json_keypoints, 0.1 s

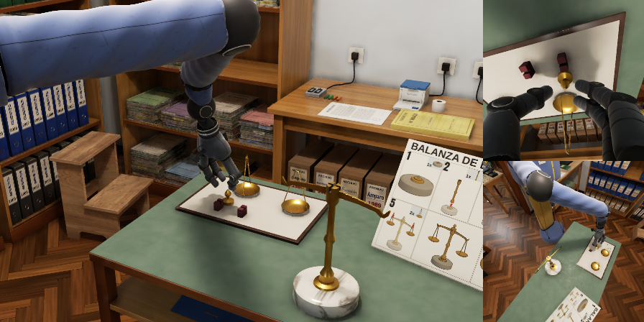R 934 -117 939, 30 -4 -95, 13 99 0, 36, tips 0 -30 176, 15 29 178, -15 29 178. Base. Camera -166 -1076 1670, 71 57 -41, 63 -78 0
{"arm": {"points": [898.5, -112.0, 1053.3, 930.9, -144.2, 938.9, 937.9, -89.0, 938.9], "thumb": [0.0, -29.6, 176.0], "index": [15.2, 28.5, 177.8], "middle": [-15.2, 28.6, 177.7]}, "base": [0.0, 0.0, 0.000]}

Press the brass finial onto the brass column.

{"arm": {"points": [898.4, -112.3, 1052.8, 930.8, -144.4, 938.4, 937.8, -89.4, 938.4], "thumb": [0.0, -29.7, 176.0], "index": [15.2, 27.9, 177.7], "middle": [-15.2, 28.7, 177.6]}}
